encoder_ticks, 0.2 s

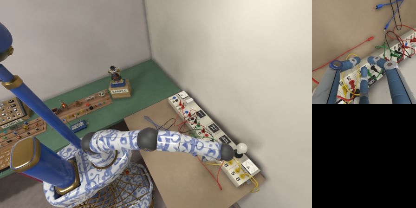R joints 41 62 9 51 15 80 -78, 578 -268 157, 7 43 -90, 77 55 32, 21, tips 0 -18 147, 16 9 147, -16 9 147. Torso joints 588. Base. Camera 235 -506 1052, 24 60 -76, 88 -47 -10
2511,2755,2153,2625,2215,2954,1159,21,0,-18,147,16,9,147,-16,9,147,588,0,0,2048

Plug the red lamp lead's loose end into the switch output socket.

2546,2826,2179,2589,2276,3014,1204,21,0,-19,147,16,9,147,-16,10,147,587,0,0,2048
